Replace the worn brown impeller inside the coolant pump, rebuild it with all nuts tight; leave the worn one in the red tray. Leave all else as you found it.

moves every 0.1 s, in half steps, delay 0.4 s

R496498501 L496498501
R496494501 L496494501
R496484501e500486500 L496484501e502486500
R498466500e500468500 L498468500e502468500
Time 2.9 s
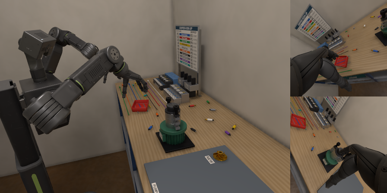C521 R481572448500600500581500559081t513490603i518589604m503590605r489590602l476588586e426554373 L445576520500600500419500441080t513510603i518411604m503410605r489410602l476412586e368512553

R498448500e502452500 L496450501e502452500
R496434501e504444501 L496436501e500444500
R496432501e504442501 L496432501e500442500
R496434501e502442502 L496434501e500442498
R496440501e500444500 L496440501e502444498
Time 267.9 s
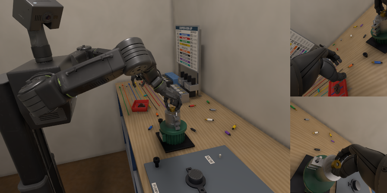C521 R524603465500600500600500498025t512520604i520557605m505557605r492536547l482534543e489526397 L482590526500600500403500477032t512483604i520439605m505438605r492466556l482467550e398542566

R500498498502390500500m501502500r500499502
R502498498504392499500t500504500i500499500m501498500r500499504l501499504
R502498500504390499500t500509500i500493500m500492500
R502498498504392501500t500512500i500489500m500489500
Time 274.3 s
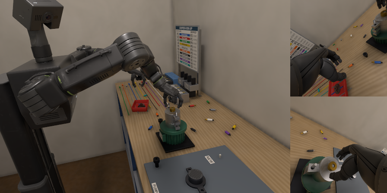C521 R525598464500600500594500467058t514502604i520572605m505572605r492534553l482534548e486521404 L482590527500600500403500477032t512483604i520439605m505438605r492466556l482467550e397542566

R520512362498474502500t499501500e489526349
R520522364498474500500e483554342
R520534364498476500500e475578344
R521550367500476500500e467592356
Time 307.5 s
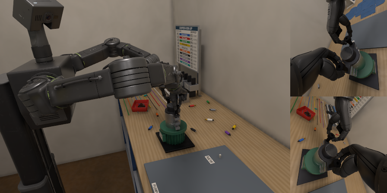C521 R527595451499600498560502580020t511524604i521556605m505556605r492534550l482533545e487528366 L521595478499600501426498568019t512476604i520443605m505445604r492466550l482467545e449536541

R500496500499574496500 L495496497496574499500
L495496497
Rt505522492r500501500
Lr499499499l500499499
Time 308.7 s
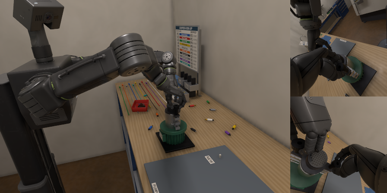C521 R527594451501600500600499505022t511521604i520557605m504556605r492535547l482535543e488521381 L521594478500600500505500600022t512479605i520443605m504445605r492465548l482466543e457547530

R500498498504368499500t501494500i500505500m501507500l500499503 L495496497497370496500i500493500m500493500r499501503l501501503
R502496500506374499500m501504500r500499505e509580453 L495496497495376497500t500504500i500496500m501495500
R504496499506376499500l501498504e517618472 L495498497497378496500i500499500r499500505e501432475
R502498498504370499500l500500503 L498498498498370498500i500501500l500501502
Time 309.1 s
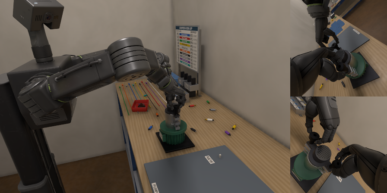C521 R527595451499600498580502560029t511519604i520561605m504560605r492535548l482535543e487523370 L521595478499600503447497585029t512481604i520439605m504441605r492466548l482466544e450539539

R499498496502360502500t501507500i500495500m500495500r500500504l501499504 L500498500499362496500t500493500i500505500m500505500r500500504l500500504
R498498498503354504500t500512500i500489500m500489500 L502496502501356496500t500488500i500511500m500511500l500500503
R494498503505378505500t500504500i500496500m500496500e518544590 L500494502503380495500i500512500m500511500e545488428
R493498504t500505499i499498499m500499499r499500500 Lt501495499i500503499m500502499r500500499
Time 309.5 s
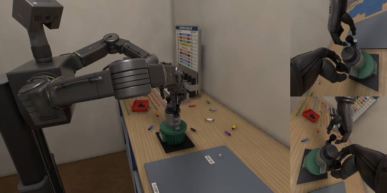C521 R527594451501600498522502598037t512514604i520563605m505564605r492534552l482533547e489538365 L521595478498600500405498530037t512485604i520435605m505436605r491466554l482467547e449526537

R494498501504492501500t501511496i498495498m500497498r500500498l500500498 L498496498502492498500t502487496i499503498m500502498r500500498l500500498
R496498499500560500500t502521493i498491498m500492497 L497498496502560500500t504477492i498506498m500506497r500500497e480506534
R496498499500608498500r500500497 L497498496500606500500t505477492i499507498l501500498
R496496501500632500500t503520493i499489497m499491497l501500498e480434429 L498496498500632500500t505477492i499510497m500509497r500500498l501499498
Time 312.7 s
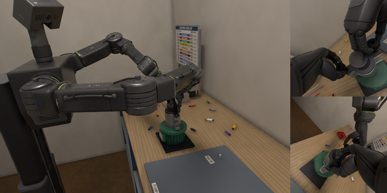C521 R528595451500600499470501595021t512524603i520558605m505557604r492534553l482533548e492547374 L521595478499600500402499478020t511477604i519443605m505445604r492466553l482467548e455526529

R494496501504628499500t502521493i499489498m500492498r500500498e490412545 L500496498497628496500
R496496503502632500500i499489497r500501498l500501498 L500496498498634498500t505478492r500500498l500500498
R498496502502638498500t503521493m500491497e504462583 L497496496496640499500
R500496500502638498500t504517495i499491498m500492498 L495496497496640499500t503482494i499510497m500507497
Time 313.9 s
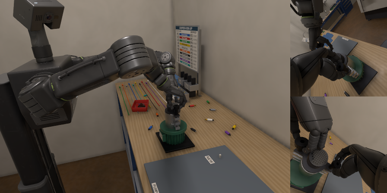C521 R527595452499600500597501523025t511520604i520558605m505558604r492533549l482533545e488522377 L521595478500600501487499599024t512479605i520441606m505443605r492467550l482467545e455547534

R504494501504372499500m500501500l501499502e517616470 L495496497498374498500t500503500m500498501r500500502e499442486
R504498499504366499500t501499500r500500502 L498498498499368496500l500500502
R501500496504360501500t501506500i500495500m500495500r499500504l500500503 L500498500499360496500t500493500i500506500m500505500r499500504l500500502
R498500498505354503500t501511500i500490500m500490500 L500496500501356496500t500488500i500512500m500510500e548482431
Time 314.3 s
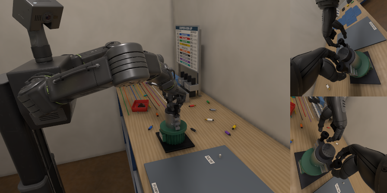C521 R527595451499600498563502577034t512517604i520563605m505564605r492533551l482533546e487525368 L521595478499600502428498570035t513484605i520436606m505437605r492467551l482467546e449538540

R492498502505374505500t500506500i500494500m500494500e518544592 L500496500501374496500t500497499i500502499m500502499e548476423
R493496504505416503500t500504499i499498499m500499499r500501500l500501500e512518573 L498496500503418495500t501490497i499505498m500506498r500499499l501500500
R492496502t501510497i499496499m500498498r500500498l500500498 Lt502482495i498508498m500508497r500500497l501500498
R494496499502486500500t502519493i499493498m500493497 Lt503476492i499511497m500511496
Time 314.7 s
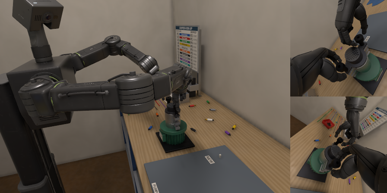C521 R528595451501600497494503600031t513518604i520561605m505561605r492533555l483532549e490542366 L521595478498600500400498503031t513482605i520439606m505438606r492467554l482467549e450530537

Rt502520493i499492498r500500497l501500498 L498496500502496500500i499510497m500508497r500500498l501500498
Rt502521493i499490498m500490497l501500498 Lt504477492i499511497m500509497r500500498l501500498
Rr500500498 Lr500500498
R496498501500506500500m500490497r500500498l500500498 L498498500500506500500t505477492r500500498l500500498
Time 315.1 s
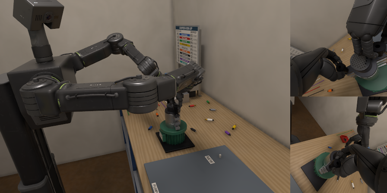C521 R528595451500600500450500587023t513523604i520558605m505557604r492534554l482533549e492547377 L521595478500600499409500458020t511478604i520444605m505445604r491466554l482467548e456527527

R496498501500542500500t501522492r500500498l500500498 L498498500500542500500r500500498l500500498
R498498500498586500500t501519494i499493498m500492497r500500498e489476435 L498498498500588500500e467508551
R498498500498624498500t501515496i499495499m500494498r500500498l500501498 L498498498500624500500r500499498l500499498
R498498500500640498500t501517494i499494498m500493497r500501498 L496498499500640500500t504479493i498510497m499508497
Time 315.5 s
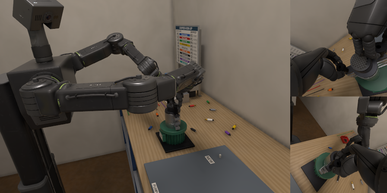C521 R527595451500600500449500586021t513523604i520556605m505556604r492533552l483533547e492547377 L521595478500600500410500457020t511477604i520445605m506446604r492467551l483467546e456527527

R496498501504638499500t501520493i499492498m500491497e479406463 L498498498500640498500t504477492i498512496m499509496r500499498
R496498499506630499500t501523492r500501499l500501499 L500498498500632498500t504479493m499510496r500499499l500499499
R496498499504628501500i498492498r500501499e491434516 L500498498498630498500m500511496r500499499
R498498500504632499500 L500498498498632498500
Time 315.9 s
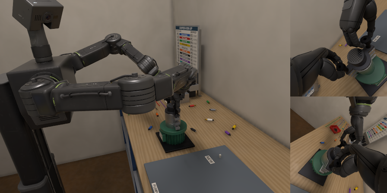C521 R527595451501600497505503600021t513523604i520556605m505556604r492534549l482533544e490541367 L521595478498600500401498513019t512476604i520443605m505445605r492466549l482466544e450528536

R500498500504638499500t503521493m499489496r500501499l500501499 L498498498496638499500
R500498500501644496500e511480586 L497498496496644499500
R500498500501626496500t502512497i499495499m500494498e508478590 L495498497494626499500t501488496i499508498m500505498
Rt499501500i500499500m501500500l500499501 Lt500499500i500501500m500501500
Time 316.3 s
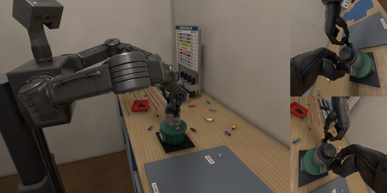C521 R527595451499600498564502577020t512524604i520556605m506557605r492535548l482534543e487529366 L521595478499600502429498571019t513476604i520443605m504445604r492465548l482465543e449534540

R500498498500516498500t499500500i500501500m500502500r500499501 L493498497498516498500t500501500i500499500m500499500
R500498498498448500500t500500499i500502500m500503500e501506496 L496498499502446500500t500501500i500498500m500498500e474482536
R498498498498398500500t500500499i500503500m500503500 L496498499504396499500t500501500i500498500m500498500
R497498496500372500500t500499499i500504500m500503500 L496498501502370500500t500502500i500497500m500497500e450436557
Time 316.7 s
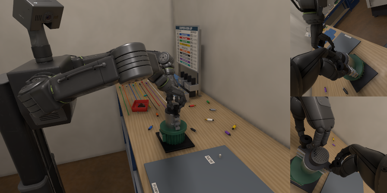C521 R527595452500600501600500509022t512522605i520556605m506557605r492535547l482535543e489525378 L522595478499600500501500600021t513478604i520443605m505445605r492465548l482465543e457548531

R497498494502364500500t500494500i500506500m500505500r500500502l500500501 L496496499500364498500t500507500i500494500m500493500r500500502l500501502
R501498496504368499500r500500503 L495496497497368496500t500506500i500494500m500493500r500501505l500501504
R504496499504372499500l501499504e510582466 L495496497495374497500i500497500m501496500e488422492
R504496501504370499500r500499505l501499503 L495496497497372496500e508450476
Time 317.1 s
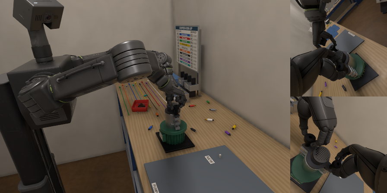C521 R527595452499600499588502548027t512520604i520559605m506560605r492534548l482534543e488525371 L521595478499600502460497592026t513480605i520440605m505442605r492465548l482465543e452543538

R502498500504362501500t501503500i500498500m500499500r500499505l501499505 L498496498499366496500t500496500i500502500m500502500r500500504l501501504
R498498500504356501500t501509500i500492500m500493500 L500496498501358496500t500490500i500508500m500507500e541478439
R496498501507358503500t501512500i500489500m500489500 L502496500501360494500t500489500i500512500m500512500
R494496501507396503500t500503500i500497500m500497500 L500496500501398494500t500495499i500503500m500502500
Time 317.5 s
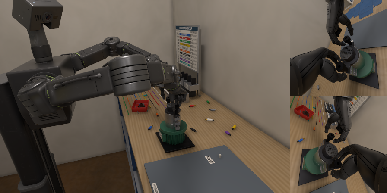C521 R527595451500600498541502591037t512515604i520564605m505564605r492534551l482533546e488531365 L521595478498600501413498549037t513485605i520435605m505436605r492466552l482466546e449532539

R494498501505450503500t500504499i499498499m500500499r500501499l500500499 L498496500503450495500t501488496i499504498m500503498r500500498l500500499
R494498499500522502500t501513496i499495498m500497498r500500498l500500498 L498498498502522498500t503479493i499507497m500506497l500500498e494500509
R496500499498582500500t502520493i499491497m499493497r500500497 L497498496502582500500t504476492i499509497m500508497r500500497
R496498499500620498500t501513496i499495499m500496499l501500498 L498496498500620500500t504477492i499510497m499507497l501500498
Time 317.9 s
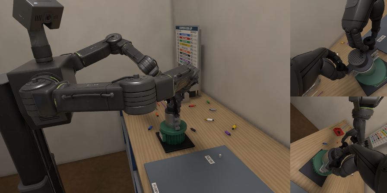C521 R528595451501600499465502594023t513523604i521558606m505557605r492533555l482533550e491545372 L521595478498600499403498474022t512479605i520443606m505444605r492466556l482467550e453527532

R496498501502636498500t503514495i499494498m500495498r500500498l501500498e481432432 L498498498500636500500t505477492m499508497r500500498l501500498e461520559
R496496501504636499500t503516495i498492498m500494498r500500498 L498496498498636498500i499511497r500500498
R496496501506630499500t503517494r500500498l500500498 L500496498497632496500t505479493r500500498l500500498
R496498501504630501500t502520494i498489498m500492498r500500498l500500498e495444515 L500496498495632497500r500500498l500500498
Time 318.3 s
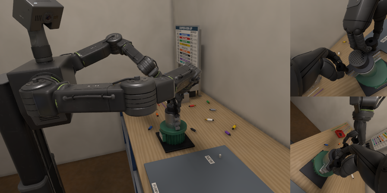C521 R527595451500600498476502597021t512524603i520557605m505557604r492534553l482533548e491547373 L521595478499600500401499485019t510477604i520444604m505445604r492466553l482467548e454527531

R496498501504634499500t502521493i498488497m500491498r500500498 L499496496495636497500
R498498500502642498500 L497496496496642499500r500500498l500499498
R500498500502646498500r499501498l500501499e512476589 L497498496496646499500
R500496500501622496500t502511497i499494498m500495498r500500499 L495496495496622499500t501489497i499506499m500504499l500500499
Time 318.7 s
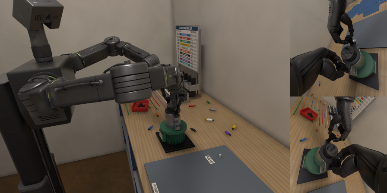C521 R527595451499600498557502582020t513524603i520557605m505557604r492533550l483533545e488532364 L521595478498600502424498565019t510476604i520443605m504445604r492466550l483467545e449534540

Rt500501500i500501500m500501500r500500501l500500501 Lt499500500i500501500m500501500r500500501l500501501
R500498500500508498500t500500499m500502500l500499501 L493496497498508498500t500501500i500499500m500499500
R498498498498442500500t500500499i500503500m500503500e497508462 L496498499502440498500t500501500i500498500m500498500
R496500499498392500500t501500499i500503500m500503500e491510433 L496498499502392500500t501501500i500498500m500498500
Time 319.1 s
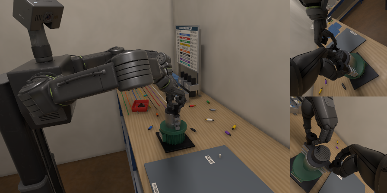C521 R527595451499600500598501519021t512523604i520556605m505556604r492534549l482534544e489528375 L522595478499600501491499600019t511476604i520442605m504445604r492466548l482467544e456547533

R495498497498366500500t501500500i500504500m500503500 L496498499502366500500t501502500i500497500m500497500e448434557
R497498496502360500500t500494500i500505500m500505500r500500502l500500501 L496498499498360498500t501508500i500494500m500493500r500500502l500500501
R501496496504364499500t501494501m500504501l500500503 L496496499497364496500t501507500i500496500m501493500r500501502
R504496499506368499500e509584474 L495498497497368496500i500498500m501496501r500500502l500500503e494436491
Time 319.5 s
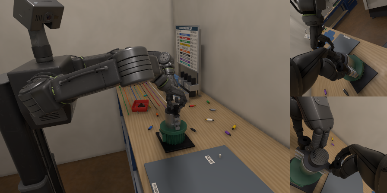C521 R527595452499600499594501533026t512520603i520559605m505559604r492533550l482533545e489528373 L521595478499600501476499597024t510479604i520441605m504442604r492466550l482467545e453546536

R506496499504366499500r500500502l500500503 L495496497497366496500t501501500r500500502l500500503
R502498500504360501500t500505500i500497500m500496500r499500504l500500503 L500496498499360496500t501494500i500504500m500503500r499499504l500500504
R498498500505354503500t500511500i500491501m500491500 L502494500501356494500t501488500i500509500m500509500
R494498501505366503500t500511500i500489501m500489500e519550594 L500496500501368494500t500494500i500507500m500507500e550478423
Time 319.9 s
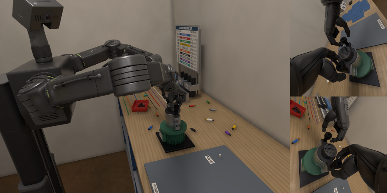C521 R527595451500600498545502589036t512515604i520563605m505564605r492533552l482533547e488534364 L521595478498600501415498553037t512485604i520436605m505435605r492467552l482468546e449533540

R492496502505410503500t500504499i500499499m500498499r500501500l501500500 L498496500503412493500t501493498i499503499m500504499r501500500l500499500
R494498501504470501500t501509497i499496498m500497498r500500498l501500498 L498496500503470495500t502485495i499505498m500505497r500500498l501500498
R496498499502542500500t502518493i499493497m500494496e496488468 L498496498502542498500t503477492i499509497m500508496l501500498e503500495
R496498499500596500500t502521493i499492498m500493497r500500497l501500498 L498496498502596500500i499509498r500500497l501500498
